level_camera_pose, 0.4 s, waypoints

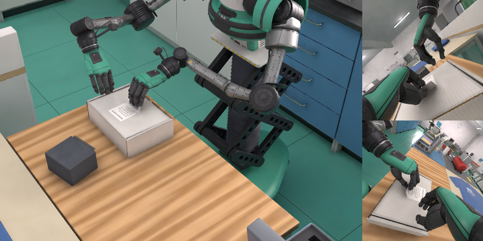R -260 1007 1421, 8 100 3, 46 -1 -89, 20, tips 15 29 124, 21 64 126, 4 64 126, -12 64 122, -27 67 109. L -165 1043 1386, -42 86 -29, 69 51 51, 0, tips 16 -42 123, 21 -53 125, 4 -52 124, -12 -52 121, -27 -52 109. Base. Camera 1144, 0 63 77, 100 0 0
R435752605508600503546499411020t500500500i500500500m500500500r500500500l500500500 L459761597458586471569551551000t500500500i500500500m500500500r500500500l500500500 B500500500

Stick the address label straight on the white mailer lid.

R439752600508600503546499411020t500500501m500500499 L459760596457586472570551549000t500491497i499506498m500503498r500502499
